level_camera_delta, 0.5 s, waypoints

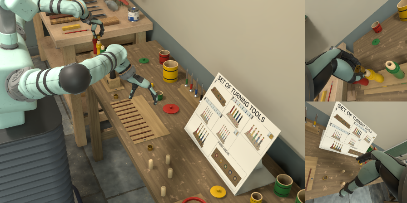R -38 880 1248, 0 100 0, 96 0 -27, 81, tips 13 -10 103, 18 89 104, 3 90 105. L -291 947 1929, 0 100 0, -69 0 -73, 16, tips 13 -25 104, 20 -54 105, 5 -53 105. Base. Camera 1146, 0 58 81, 100 0 0

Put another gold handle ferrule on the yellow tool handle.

R501500500500500500500t500500500 L500512500500500500485t501489497i499505498m500505498 B500500500
